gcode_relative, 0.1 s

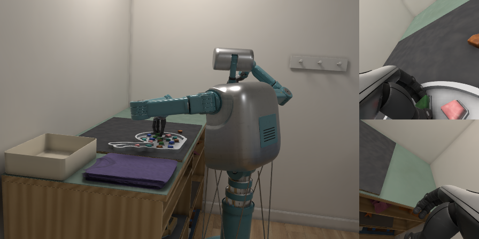R 370 -441 1080, 0 0 -100, 100 0 0, 38, tips 15 20 124, 24 73 125, 7 73 125. L 465 144 885, 0 0 -100, -97 25 0, 20, tips 16 -28 125, 24 -63 126, 6 -63 125. Base. Camera -932 1647 1406, 63 -75 -21, -76 -65 5

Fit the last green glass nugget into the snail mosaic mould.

T1 G91 G1 X0.0 Y0.0 Z0.0 A0.0 B0.0 C0.0 S37.7
T2 G91 G1 X0.0 Y0.0 Z0.0 A0.0 B0.0 C0.0 S17.0
T2 M100 (thumb) 0.0 3.0 1.0
T2 M100 (index) 0.0 -1.0 0.0
